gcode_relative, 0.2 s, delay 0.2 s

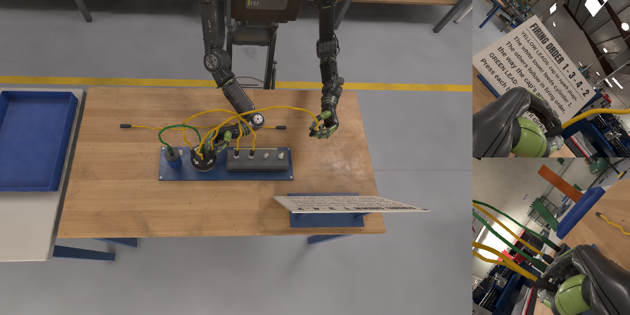R 651 -199 130, 93 -37 2, -37 -93 0, 10, tips 22 35 124, 25 61 126, 5 61 126, -10 43 56, -22 42 51. L 587 186 187, 58 -81 0, -81 -58 0, 11, tips 16 -31 125, 24 -56 125, 7 -58 125, -10 -43 56, -22 -41 51. Base. Camera 1068 -172 1111, -37 6 -93, 1 100 6

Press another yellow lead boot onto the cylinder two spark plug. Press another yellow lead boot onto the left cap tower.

T1 G91 G1 X0.6 Y0.3 Z3.7 A0.0 B0.0 C0.0 S0.0
T1 M100 (thumb) 1.3 -12.6 6.9
T1 M100 (index) 1.8 8.4 4.3
T1 M100 (middle) 0.8 7.5 4.0
T2 G91 G1 X0.0 Y0.0 Z0.0 A0.0 B0.0 C0.0 S0.0
